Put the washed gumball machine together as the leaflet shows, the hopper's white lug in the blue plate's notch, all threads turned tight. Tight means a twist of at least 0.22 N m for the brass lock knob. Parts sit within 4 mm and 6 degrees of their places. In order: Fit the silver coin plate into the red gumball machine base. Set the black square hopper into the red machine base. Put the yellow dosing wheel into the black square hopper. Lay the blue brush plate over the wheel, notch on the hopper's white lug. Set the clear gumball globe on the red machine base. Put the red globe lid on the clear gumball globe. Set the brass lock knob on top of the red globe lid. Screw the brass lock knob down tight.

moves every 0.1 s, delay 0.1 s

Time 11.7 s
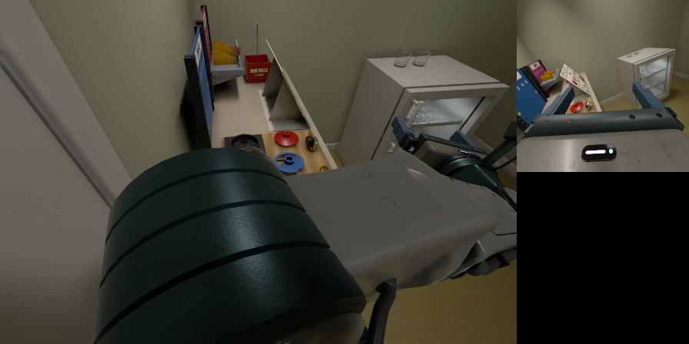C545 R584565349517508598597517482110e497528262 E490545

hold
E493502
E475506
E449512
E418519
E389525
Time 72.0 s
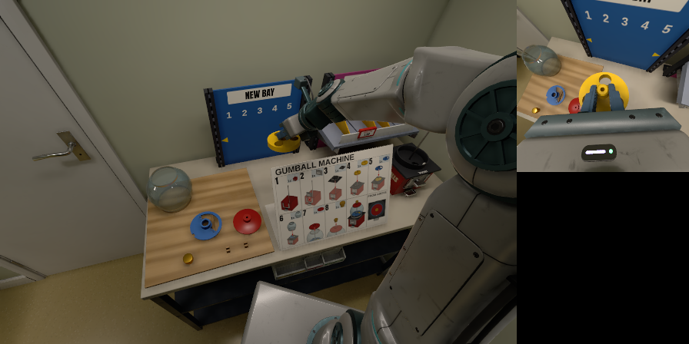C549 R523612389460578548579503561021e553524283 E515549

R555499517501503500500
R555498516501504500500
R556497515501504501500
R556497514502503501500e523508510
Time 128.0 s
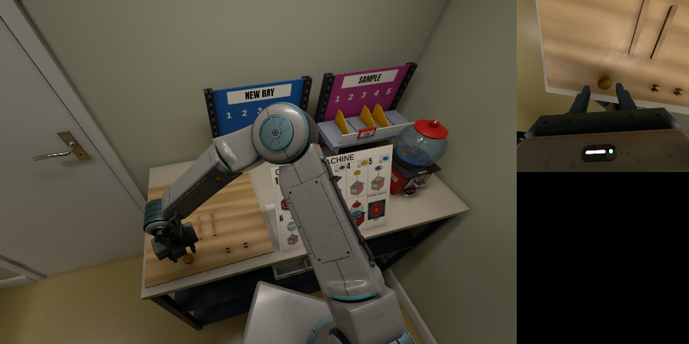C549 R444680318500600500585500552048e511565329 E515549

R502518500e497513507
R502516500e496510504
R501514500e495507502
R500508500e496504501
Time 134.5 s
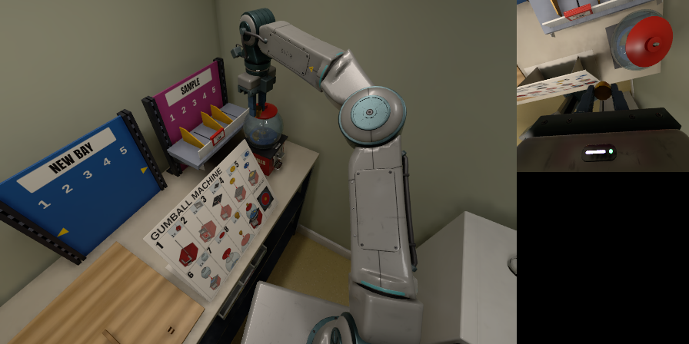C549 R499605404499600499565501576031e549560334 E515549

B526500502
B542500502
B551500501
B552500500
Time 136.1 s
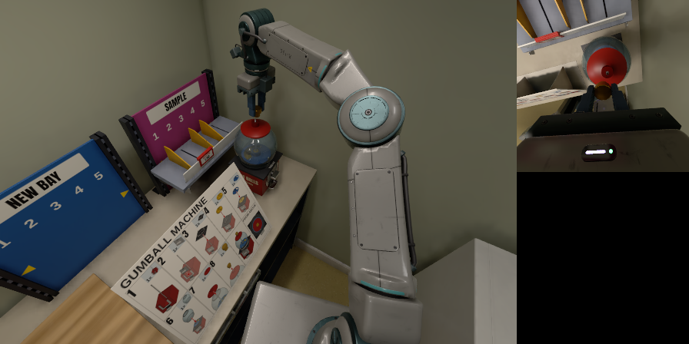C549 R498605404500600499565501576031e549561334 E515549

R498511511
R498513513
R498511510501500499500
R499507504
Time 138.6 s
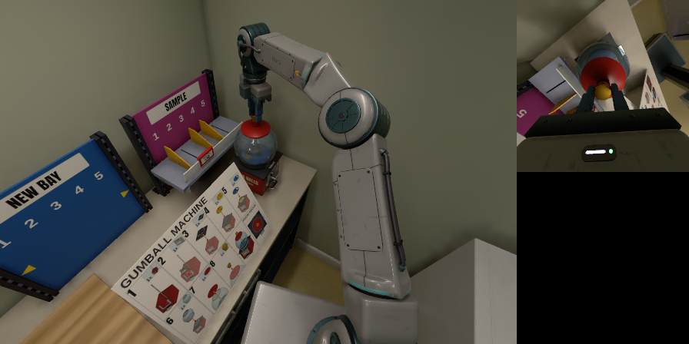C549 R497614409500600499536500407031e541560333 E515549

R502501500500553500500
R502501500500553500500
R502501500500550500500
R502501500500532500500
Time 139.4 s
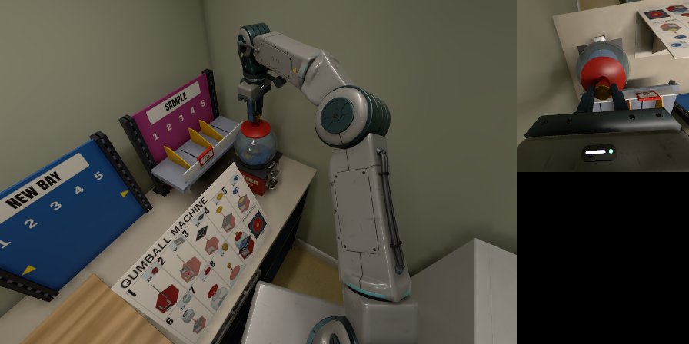C549 R497614409500600500444500417031e540558332 E515549

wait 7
R501500500500500500510
R501500500500500500507
hold
R500500499500485499500
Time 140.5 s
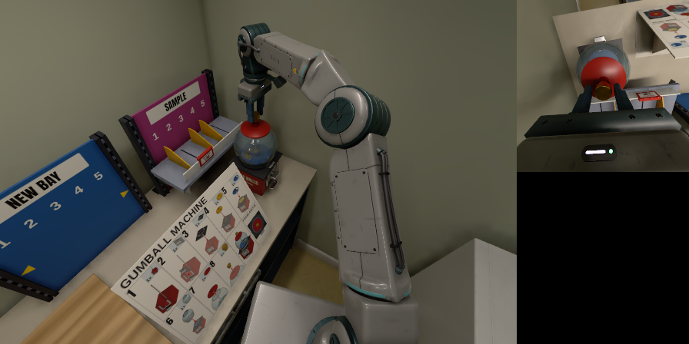C549 R497614409500600500444500417041e540558332 E515549

R500501499500464499500
R500501500500450500500
R500501500500446500500
R500500500500445499500
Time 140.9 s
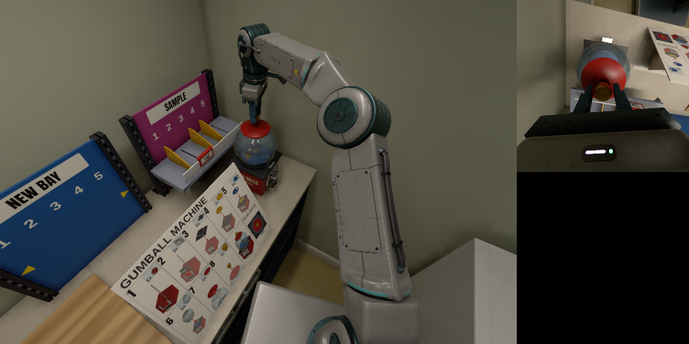C549 R497614409500600500492500400038e542560333 E515549

R500500499500445499500
R500500500500445500500
R500499500500445500500
R500499500500445500500
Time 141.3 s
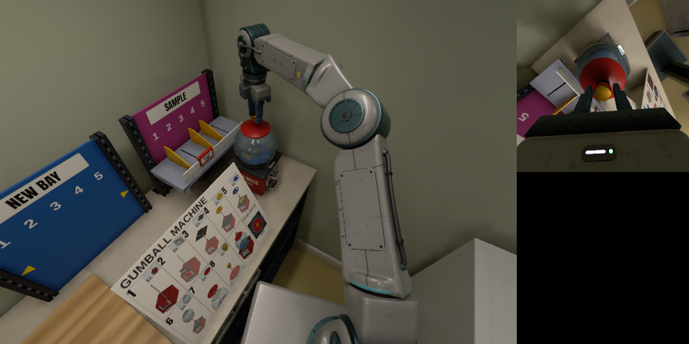C549 R497614409500600499565500424038e544562335 E515549

R500500500500445500500
R501500500501445500500
R500500500501445500500
R500500499500445500500
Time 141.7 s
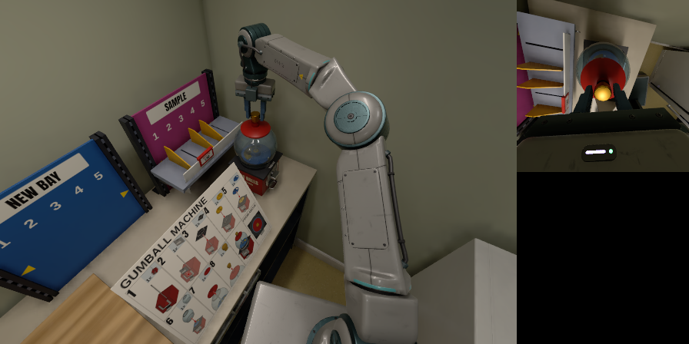C549 R497614409500600500600500493038e546564336 E515549

R500501500500445499500
R500500500500445499500
R500500499500445500500
R500500500500445500500
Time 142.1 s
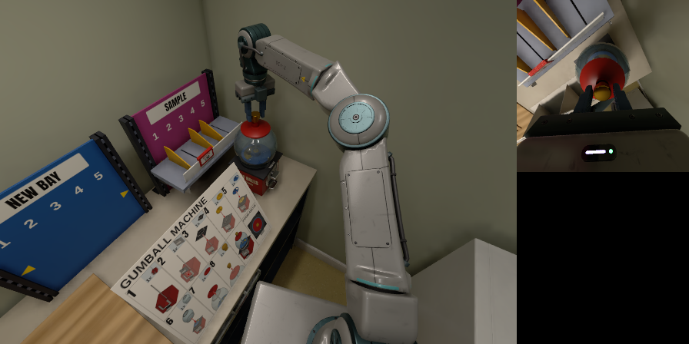C549 R497614409500600500576500565038e547567338 E515549

R501500500500445500500
R500500500500445500500
R500500500500445500500
R500500500500445500500
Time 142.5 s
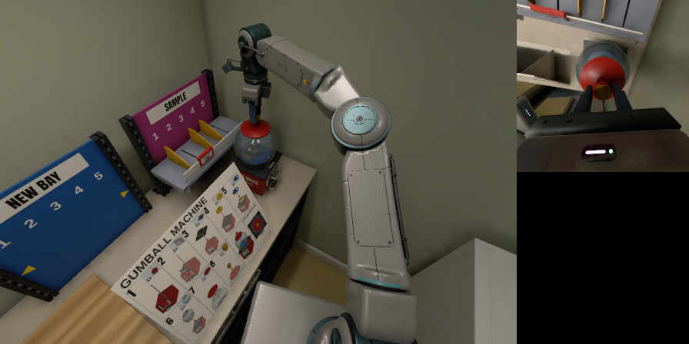C549 R497614409500600500507500600038e549569339 E515549

R500500500500445499500
R500500500500445500500
R500500500500445500500
R501499499500459500500
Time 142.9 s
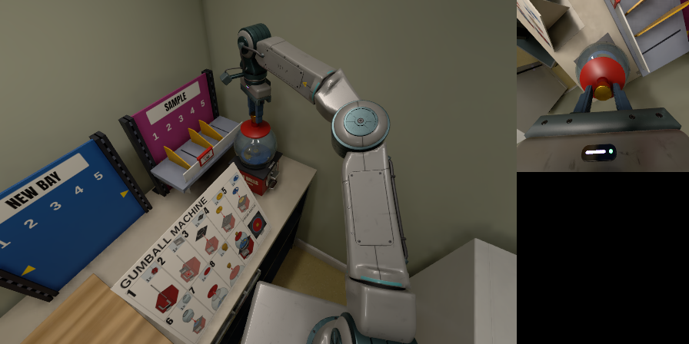C549 R497614409500600499435500576038e550572341 E515549

R500500499500480500500
R500500500
R500500500500500500462
hold
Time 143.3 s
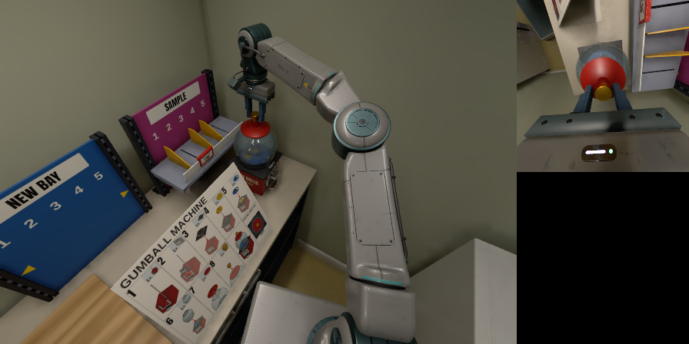C549 R497614409500600499416500555038e550572341 E515549

R500500500
hold
hold
R501500500500514500500
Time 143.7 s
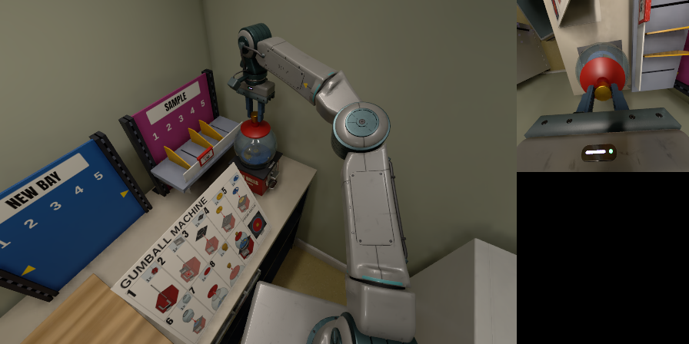C549 R497614409500600499416500555031e550572341 E515549

R501500500500536500500
R501500500500551500500
R501500500500556500500
R501500500500556500500
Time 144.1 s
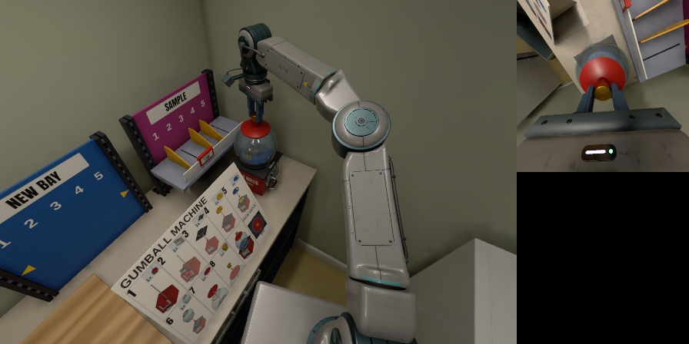C549 R497614409500600499455500589031e549570340 E515549

R501500500500557500500
R500500500500557500500
R500500500500557500500
R501500500500556500500
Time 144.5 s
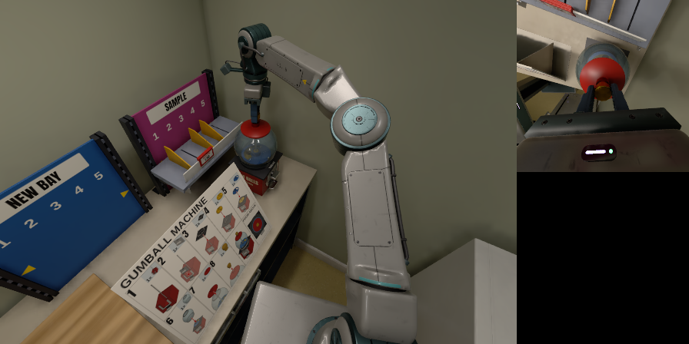C549 R497614409500600500534500594031e548568338 E515549

R501500500500556500500
R501500500500557501500
R501500500500557501500
R501500500500556500500
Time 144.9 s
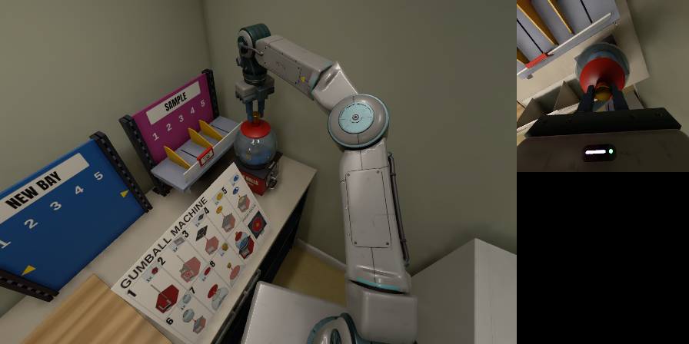C549 R497614409500600500595500532031e547565337 E515549

R501500500499556500500
R501500500500557501500
R501500500500557501500
R501500500500556500500
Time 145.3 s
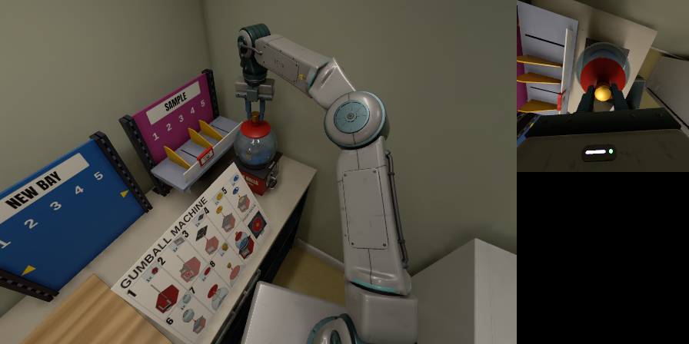C549 R497614409500600500593500463031e545563335 E515549

R501499500500556500500
R501499500500557500500
R501499500500557501500
R501499500500557501500
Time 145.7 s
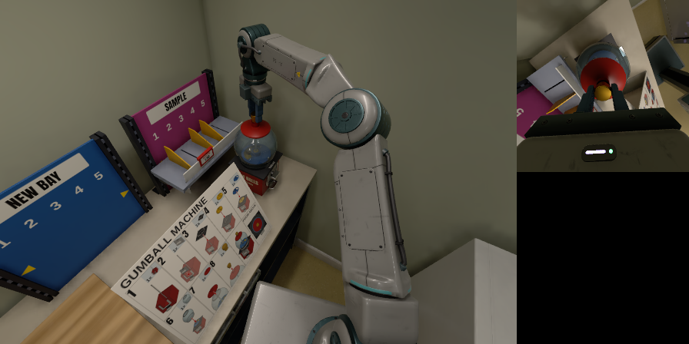C549 R497614409500600500537499407031e542560334 E515549

R501499500500556500500
R501499500500556500500
R501499500500556500500
R501499500500543500500
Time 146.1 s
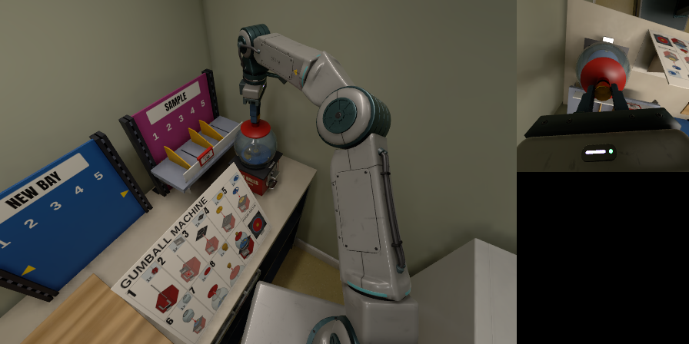C549 R497614409500600500459500409031e540558332 E515549

R501499500500521500500
hold
hold
R501499500500500500510
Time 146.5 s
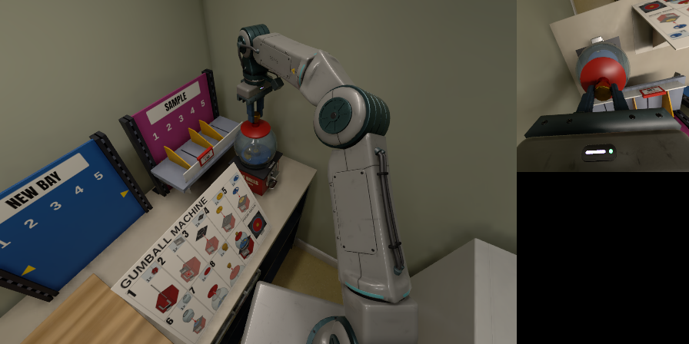C549 R497614409500600500435500424031e539558331 E515549

R501499500500500500507
hold
hold
R499500499500494500500
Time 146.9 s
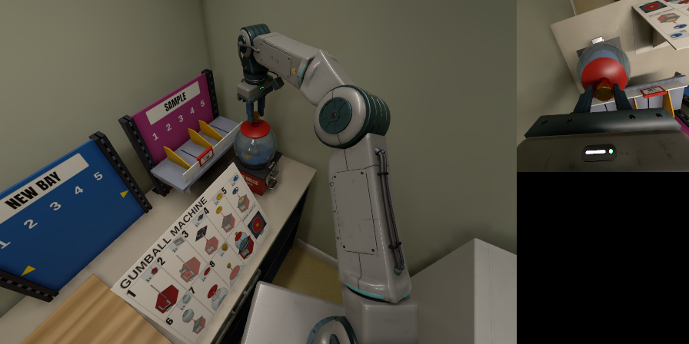C549 R497614409500600500435500424038e539558331 E515549

R499500499500476500500
R500500500500457500500
R501500500500447499500
R501501500500445499500
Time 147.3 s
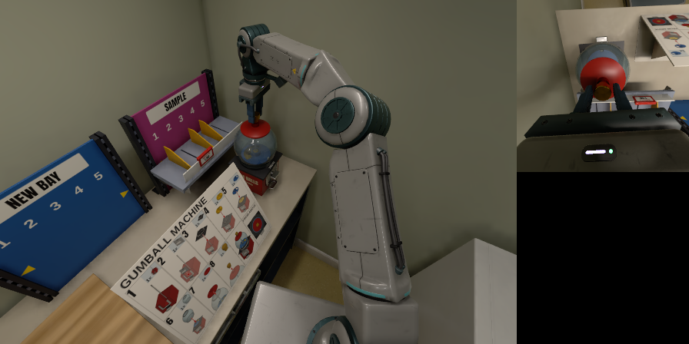C549 R497614409500600500470500404038e541559333 E515549

R500500500500445500500
R500500500500445500500
R500500500500445500500
R500500500500445499500
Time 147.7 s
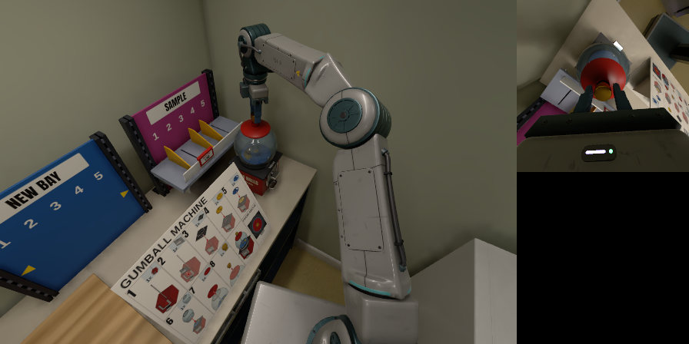C549 R497614409500600500547500412038e543561334 E515549

R500500500501445499500
R500500500501445500500
R500500499500445500500
R500500500500445500500
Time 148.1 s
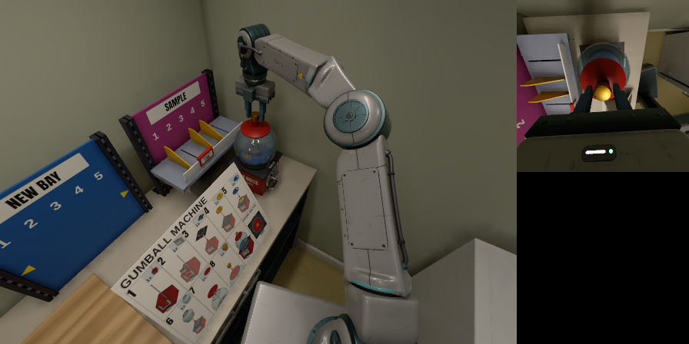C549 R497614409500600500596500471038e545563336 E515549

R500500500500445500500
R501500500500445500500
R500500500500445499500
R500500500500445499500
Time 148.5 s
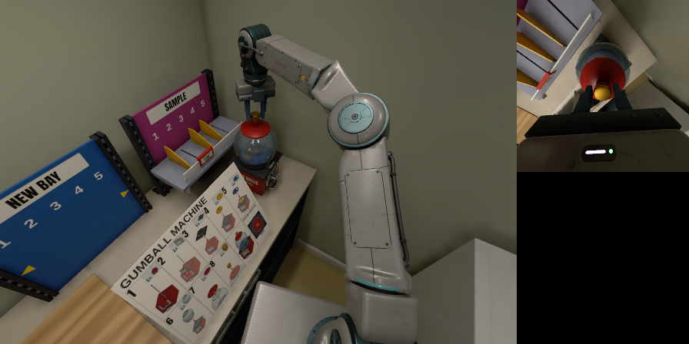C549 R497614409500600500588500547038e547566337 E515549

R500500500500445500500
R501500500500445500500
R501500499500445500500
R500500499500445500500
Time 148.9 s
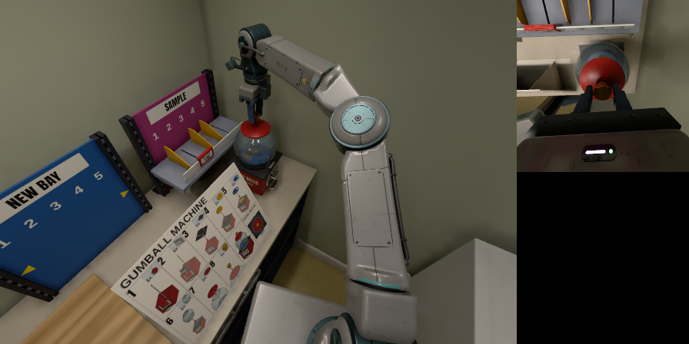C549 R497614409500600500529500596038e548569339 E515549

R500500500500446500500
R500500500500446500500
R500500500500445499500
R500500500500450500500
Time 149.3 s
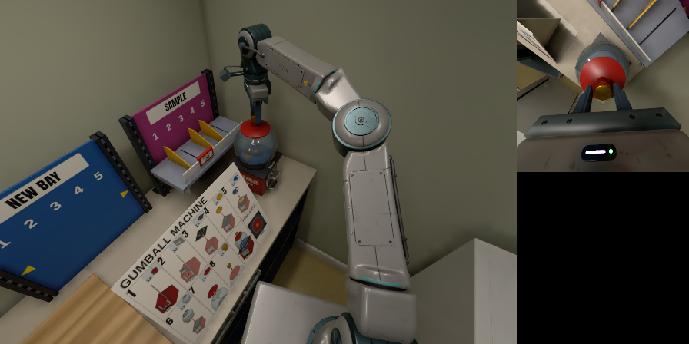C549 R497614409500600499453501589038e549571340 E515549

R499499500500469500500
R500500500500488500500
hold
R500500500500500500463
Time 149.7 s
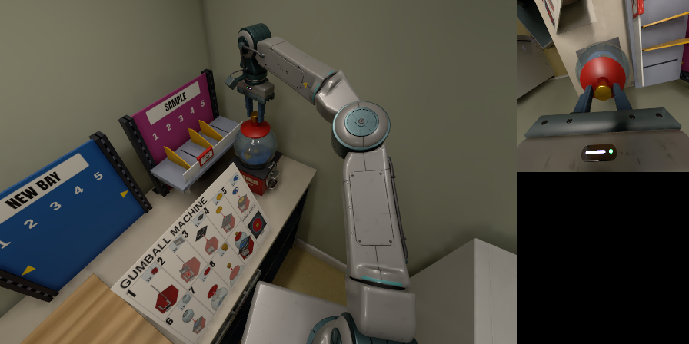C549 R497614409500600499424500565038e549572341 E515549

hold
hold
hold
R501500499500505500500
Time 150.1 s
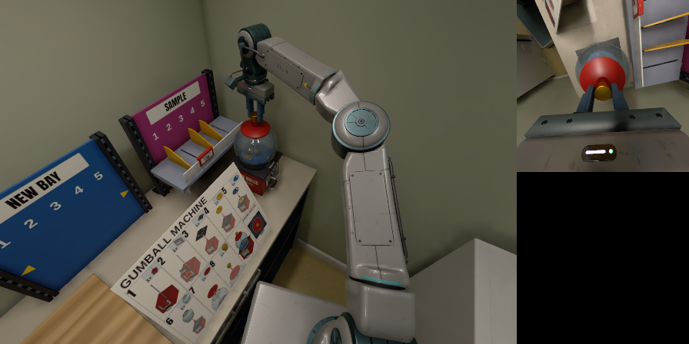C549 R497614409500600499424500565031e549572341 E515549

R500500499500524500500
R500500499500544500500
R500500499500554500500
R500500500500555500500
